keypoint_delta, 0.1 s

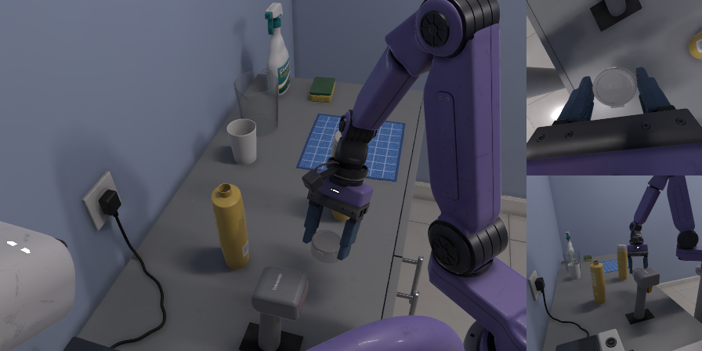R 61 650 553, -27 90 -36, -81 0 59, 60. Camera 780, -5 66 75, 100 8 0

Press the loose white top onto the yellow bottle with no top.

R480450509451500524514500506
